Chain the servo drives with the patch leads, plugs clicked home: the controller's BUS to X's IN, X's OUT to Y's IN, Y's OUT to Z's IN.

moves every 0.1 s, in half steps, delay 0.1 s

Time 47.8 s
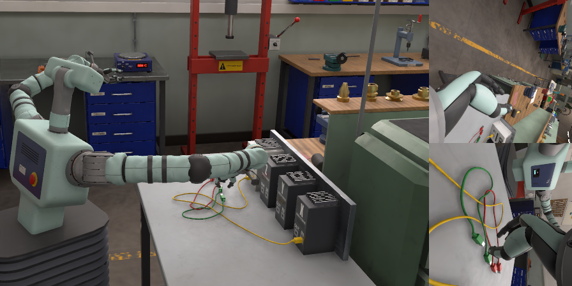C521 R520714690496585553400500492014t513521605i513558605m505537563e493666622 L400643829598483499484410459013t513479604i513442605m505464562e302654771

R505510496
hold
hold
hold
hold
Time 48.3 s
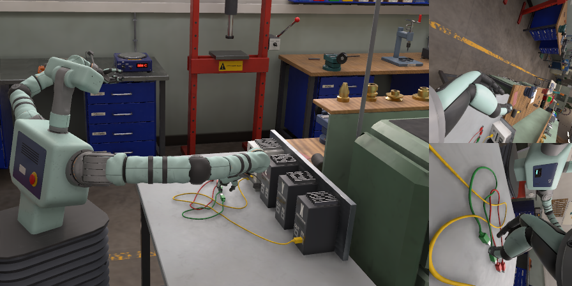C521 R521716690496585553400500492014t513521605i513558605m505537563e493667623 L400643829598483499484410459013t513479604i513442605m505464562e302654771

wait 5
R497494497
R496494495
hold
hold
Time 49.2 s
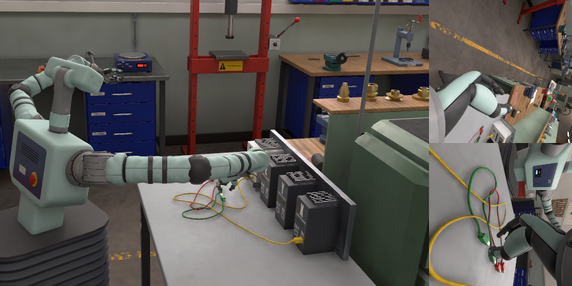C521 R521715689496585553400500492014t513521605i513558605m505537563e493666622 L400643829598483499484410459013t513479604i513442605m505464562e302654771

R497496499
R497492497502496490500
R494486496504492479500
R493478494506486467500
R492474492510478457500
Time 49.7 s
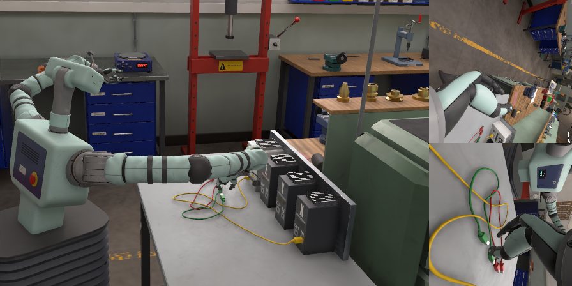C521 R520714689503584554401512488014t513521605i513558605m505537563e493663617 L400643829598483499484410459013t513479604i513442605m505464562e302654771

R492472491513474453500
R493474490514472451500
R494476492516470452500
R494478492519466453500
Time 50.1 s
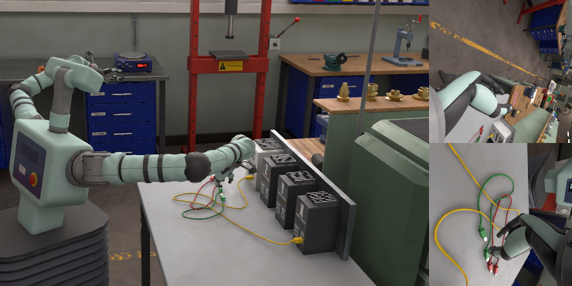C521 R520708688521573565417548472014t513521605i513558605m505537563e491657605 L400643829598483499484410459013t513479604i513442605m505464562e302654771

R496484491520464455500
R496486491519462457500
R498486490518460460500
R498488490518458460500
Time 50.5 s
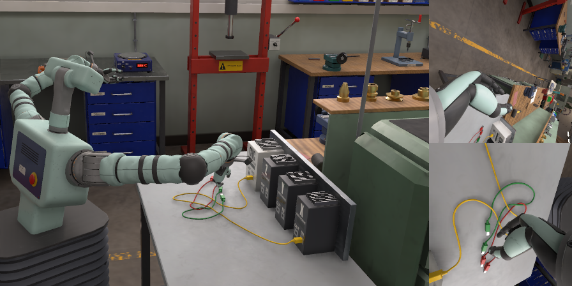C521 R519704687522555580449577462014t513521605i513558605m505537563e489655596 L400643829598483499484410459013t513479604i513442605m505464562e302654771

R498492490518456460500e489494470
R498494490517456463500e490496476
R499494492513454464500e491498480
R501496491510452463500
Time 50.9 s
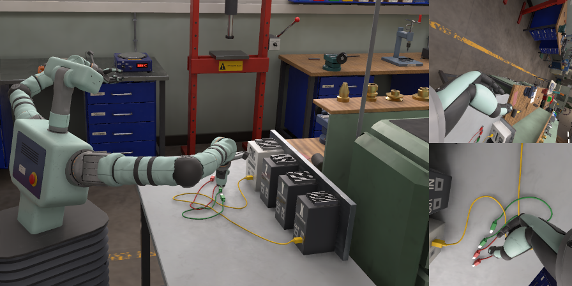C521 R518703686507540592488591461014t513521605i513558605m505537563e486654589 L400643829598483499484410459013t513479604i513442605m505464562e302654771

R501496491509452464500
R499498492504452464500
R499500494501454462500
R499500494501454461500
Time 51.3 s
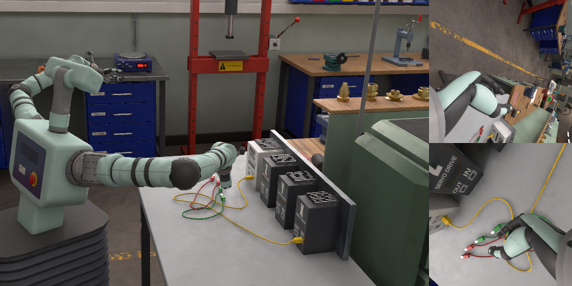C521 R518702685483537591528591468014t513521605i513558605m505537563e485654586 L400643829598483499484410459013t513479604i513442605m505464562e302654771

R498502494498454460500
R498502494497456458500
R498504494496458456500
R498506494496462454500
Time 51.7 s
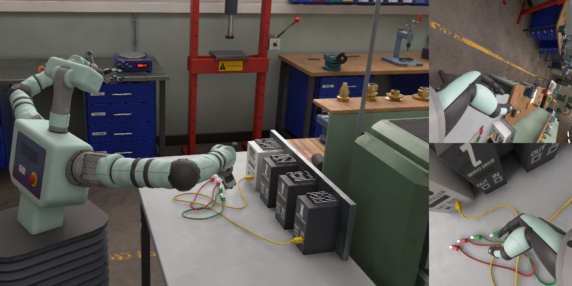C521 R517704684466547581564575483014t513521605i513558605m505537563e484654585 L400643829598483499484410459013t513479604i513442605m505464562e302654771

R496508495497464451500
R494510496499466451500
R496512495498470449500
R496514495500472448500
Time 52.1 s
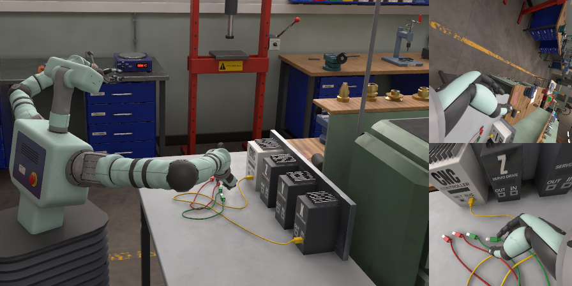C521 R516708682467565569591540505014t513521605i513558605m505537563e483654583 L400643829598483499484410459013t513479604i513442605m505464562e302654771

R494514496501476452500
R495514498504482457500
R497512497505486465500
R496510495506490473500
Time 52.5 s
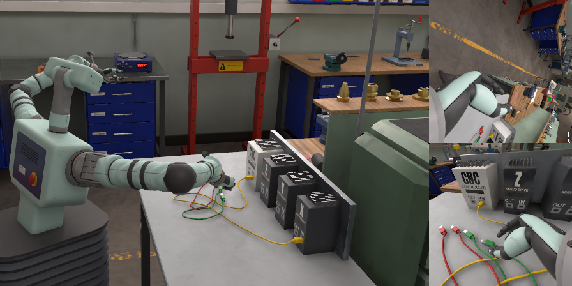C521 R516711682479572566597512519014t513521605i513558605m505537563e482656580 L400643829598483499484410459013t513479604i513442605m505464562e302654771

R496516495504494483500
R498522496
R499518498501500497500
R499510498
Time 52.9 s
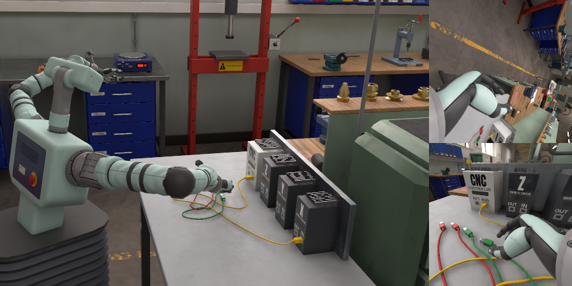C521 R516716682484573567597500523014t513521605i513558605m505537563e482659580 L400643829598483499484410459013t513479604i513442605m505464562e302654771

hold
hold
R498498496
hold
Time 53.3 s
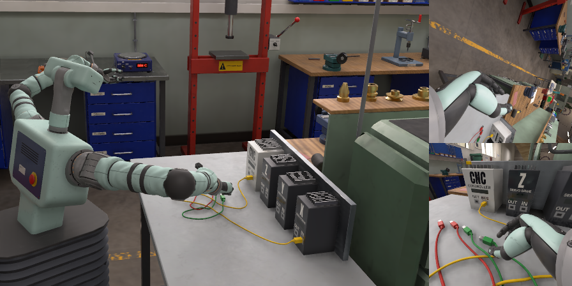C521 R516717681484573567597500523014t513521605i513558605m505537563e482659580 L400643829598483499484410459013t513479604i513442605m505464562e302654771

hold
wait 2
R508512525498504501500
R518526549497508499500e532536554
R513532540
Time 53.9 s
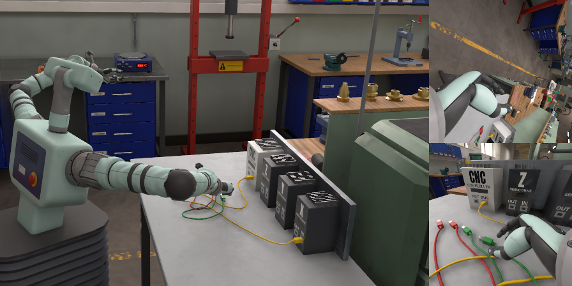C521 R517719685485573566598501521014t513521605i513558605m505537563e485663585 L399643829598483499484410459013t513479604i513442605m505464562e302654771

R503532523
R498522510
R498512501
R497504499
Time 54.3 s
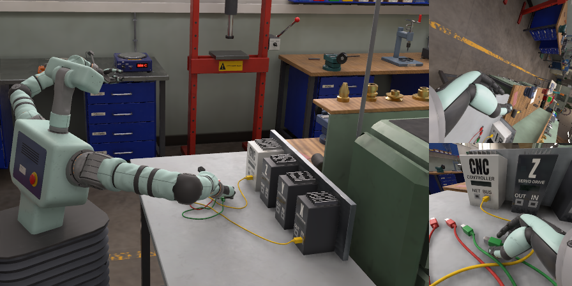C521 R518725690486574566598500520014t513521605i513558605m505537563e487668588 L400643829598483499484410459013t513479604i513442605m505464562e302654771

hold
Rt500499500
Rt499504500i499499500
Rt499506500i499497500
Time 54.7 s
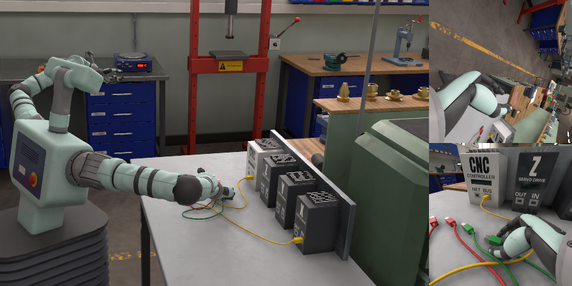C521 R518726690487574566598500520014t513521604i513558605m505537563e487668588 L400643829598483499484410459013t513479604i513442605m505464562e302654771

hold
Rt499505500i500496501
Rt499505500i500496501
Rt500505500i501495500
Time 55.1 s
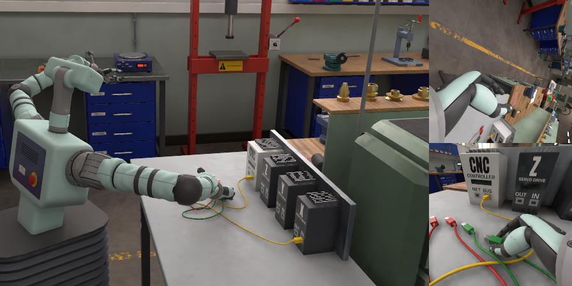C521 R518726690487574566598500520006t513527605i512555606m505537563e487668588 L400643829598483499484410459013t513479604i513442605m505464562e302654771

Rt500505500i501493500
Rt500504498i501493498
Rt500513495i502485495m500500498
Rt502522490i504478490m500500497
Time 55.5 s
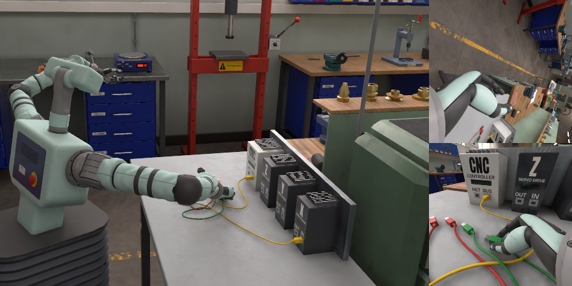C521 R518726690487574566598500520003t513529605i513552606m505537563e487668588 L400643829598483499484410459013t513479604i513442605m505464562e302654771

Rt502525489i504476489
Ri505476489m500500497
Rt501518493i503483493
Rt500511496i501489496m500500497
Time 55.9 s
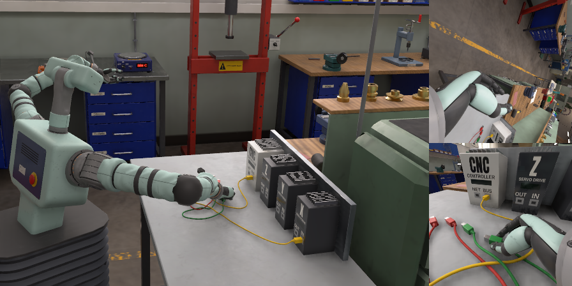C521 R518726690487574566598500520001t513530604i513550606m506537559e487668588 L400643829598483499484410459013t513479604i513442605m505464562e302654771

Rt501512496
R499496498m500500497
R501486497
R501472493501502502500
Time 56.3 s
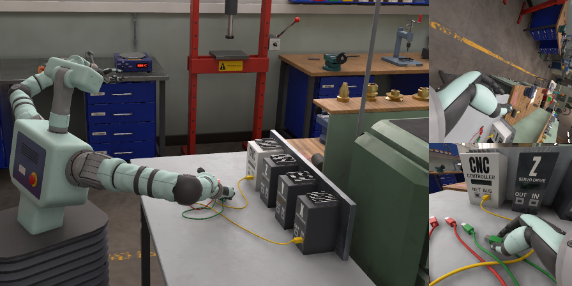C521 R519725690487574566598500520002t513530604i513551606m506537555e487667588 L400643829598483499484410459013t513479604i513442605m505464562e302654771

R505462485507508510500t501512496m500500498
R507458475512516519500
R514454461517524530500
R521452448522528536500m500501499
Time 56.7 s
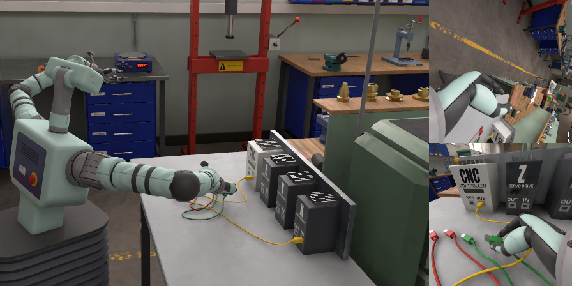C521 R520716685485566574599513508002t513530604i513551606m506537554e484661583 L400643829598483499484410459013t513479604i513442605m505464562e302654771

R528454434525532537500
R534460422523534540500
R538466416523532540500
R539472414523530540500
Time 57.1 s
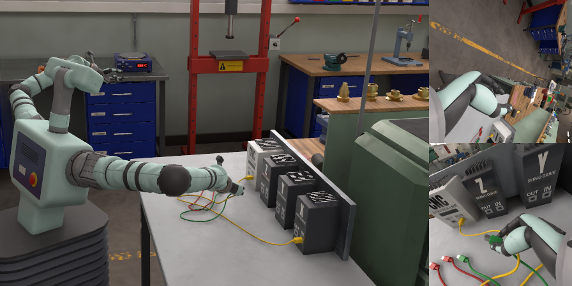C521 R528707670488546588590542490002t513530604i513551606m506538553e476652573 L400643829598483499484410459013t513479604i513442605m505464562e302654771

R542480410523532538500
R545486411522532536500
R548490412522530536500t501514495i503485494
R548494412522530536500t501513496i502486495
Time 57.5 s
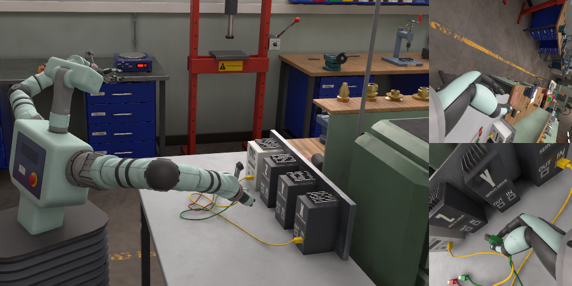C521 R539703650500529596570568480002t513530604i513551606m506538553e470647568 L400643829598483499484410459013t513479604i513442605m505464562e302654771

R548498412522530536500t501515494i503484494
R550504414524530536500t502518493i503482493
R551510415525530537500t502520492i504480492
R551516420525532539500t502522491i503478490
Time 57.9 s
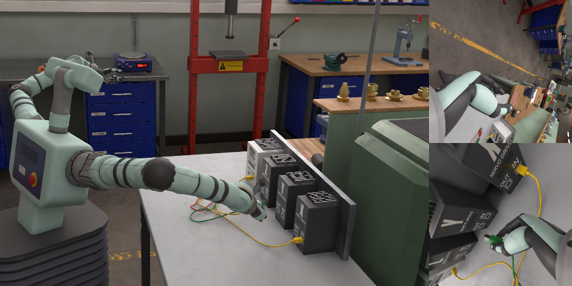C521 R551704631517513598543588481002t513530604i513551605m506538553e470647567 L400643829598483499484410459013t513479604i513442605m505464562e302654771

R548524428523534540500t503524489i505476489
R545526437523532538500
R536526452520528533500
R527522467516524528500
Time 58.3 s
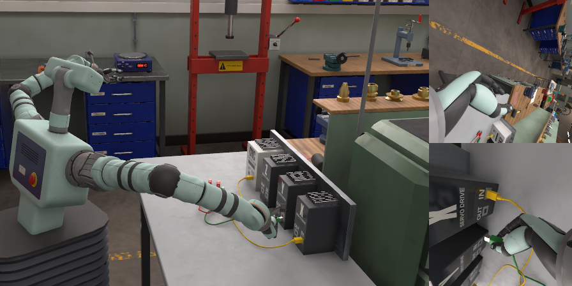C521 R562710616539503592510599493001t513531604i513551605m506538553e474654570 L400643829598483499484410459013t513479604i513442605m505464562e302654771

R518520477511520521500
R515518485509516516500
R515518489506508508500e519520520
R512522493t503521491i504478490
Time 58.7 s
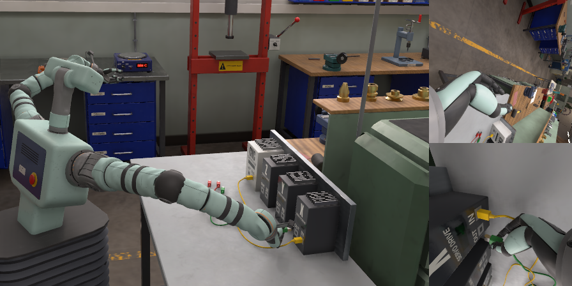C521 R566715613546502589499600498001t513531604i513551605m506538553e478658573 L400643829598483499484410459013t513479604i513442605m505464562e302654771

R509516496t502519492i504480491
R503508497t502517494i503482493m500500499
R499502498500502500500t501511497i502488496
hold
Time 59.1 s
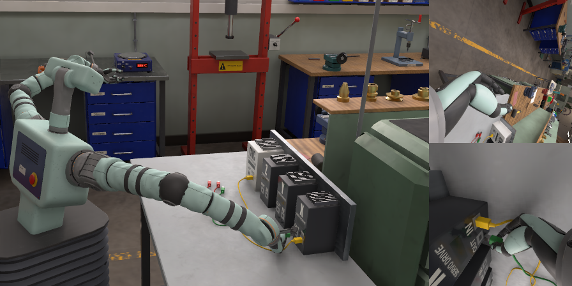C521 R567717612547502588499600498002t513530605i513551605m506538552e479661575 L400643829598483499484410459013t513479604i513442605m505464562e302654771

Rt501512496
hold
hold
hold
hold
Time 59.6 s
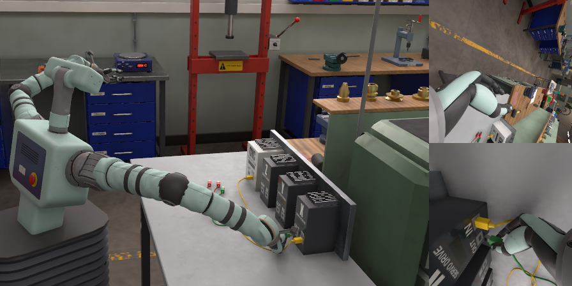C521 R567718612547502588499600498002t512529605i513551606m506538552e479661575 L400643829598483499484410459013t513479604i513442605m505464562e302654771

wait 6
R498496501
hold
hold
hold
hold
R503496501502494499500
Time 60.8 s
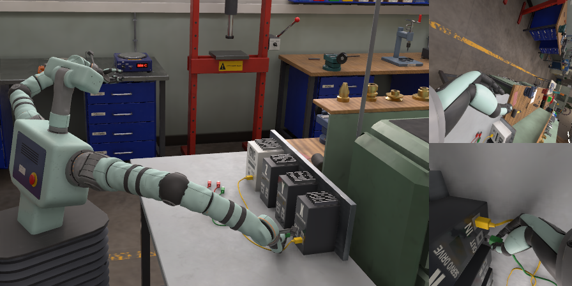C521 R568717613547502588499600498002t512530605i513551606m506538552e479661575 L400643829598483499484410459013t513479604i513442605m505464562e302654771

R507496501503488501500
R508496503502486504500t502513495i502486495
R508496503502488504500t502516494i503484494
R508496503t502518493i503482493
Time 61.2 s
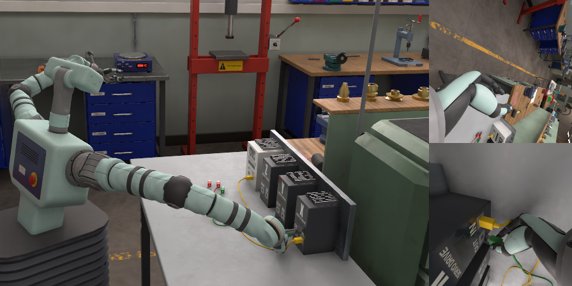C521 R569717613538502592496600499002t512530604i514551606m506538552e483666579 L400643829598483499484410459013t513479604i513442605m505464562e302654771

R506494504t502520492i503479492
R505494502t503522491i503477490
R507496501t504524489i504475488
hold
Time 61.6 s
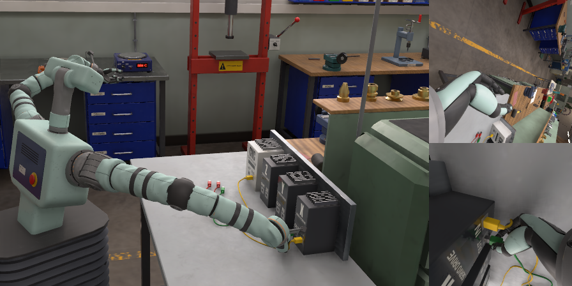C521 R571717614538502592496600500001t511530604i514551606m506538552e484668582 L400643829598483499484410459013t513479604i513442605m505464562e302654771

hold
hold
R500492500
R501490497
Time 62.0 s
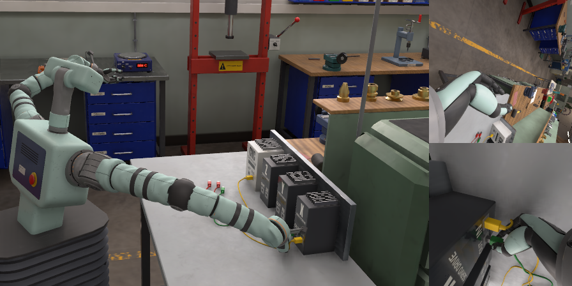C521 R571717614538502592496600499001t511531604i513551606m506538552e484668582 L400643829598483499484410459013t513479604i513442605m505464562e302654771

R502492499
R504492500
R508492503
R509494505
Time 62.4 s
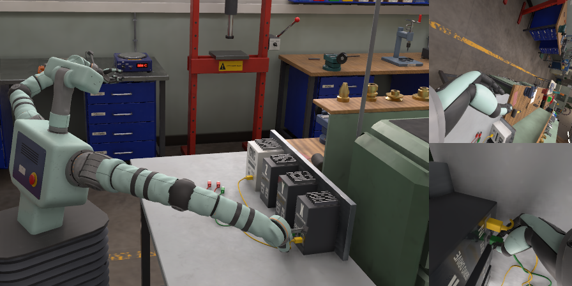C521 R572717614538502592496600499001t512531604i513551606m506538552e485670584 L400643829598483499484410459013t513479604i513442605m505464562e302654771

R512494503
R515494505
R516496506
R516496506
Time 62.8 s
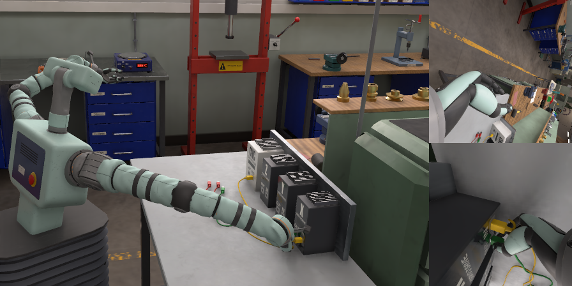C521 R574717614538502592496600499000t509532603i513552606m506538552e487674589 L399643829598483499484410459013t513479604i513442605m505464562e302654771

hold
R507496506
hold
hold
R499496503
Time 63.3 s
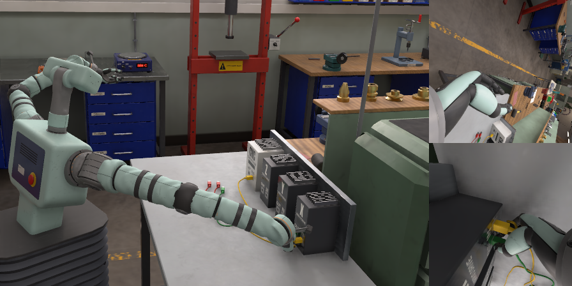C521 R575716614538502592496600499000t508532603i513552606m506538552e488676591 L399643829598482499484410459013t513479604i513442605m505464562e302655771

R492496501t507522491i505474488m500500501
R494496501t506515494i504480492m500500502
Rt504502499i501494497m500499504
R496494502t503493500i499503499m500498507
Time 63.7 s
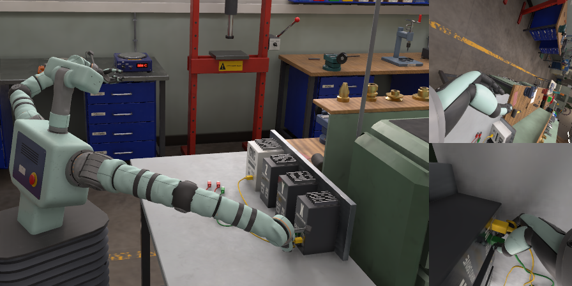C521 R574717614538502592496600500001t510531604i517552606m506538553e486672586 L400643829598483499484410459013t513479604i513442605m505464562e302654771

Rt503491501i497504500m500499507
Rt502491501i498503500
Rt501496501i498502500m499501503
Rt500499500i498501499
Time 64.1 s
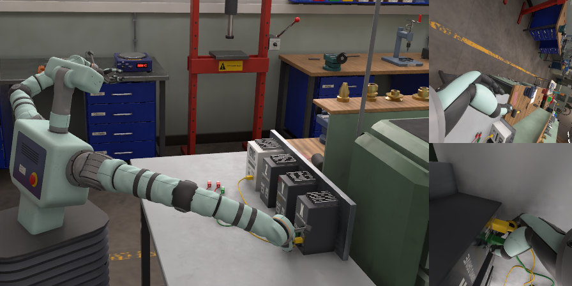C521 R574716615538502592497600500011t513523604i513556606m506536561e486672586 L400643829598483499484410459013t513479604i513442605m505464562e302654771

hold
Rm500500501
hold
R495496498t500498500i499503500
R479496492
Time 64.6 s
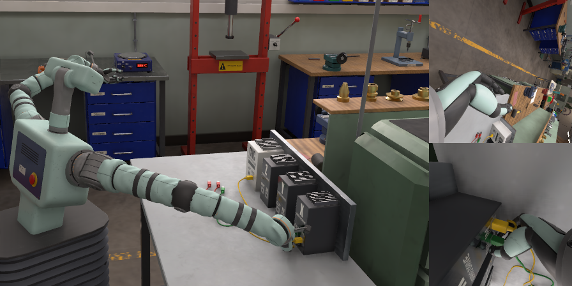C521 R573716614538502592497600500013t513522604i512558605m505537563e486671586 L400643829598483499484410459013t513479604i513442605m505464562e302654771

R462492481
R445478467i500500501
R438462457500498500500
R445440458i501499500
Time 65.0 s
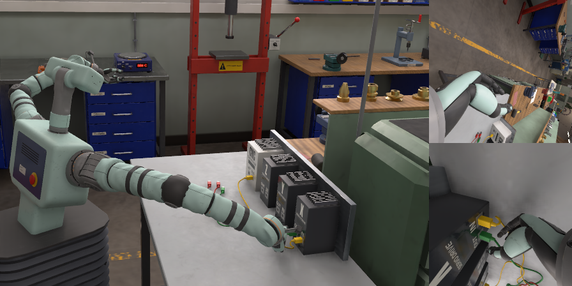C521 R562711607539501592497600500015t513521604i512559606m505537563e478659573 L400643829598483499484410459013t513479604i513442605m505464562e302654771

R458424463
R473426472
R484438483
R492462491
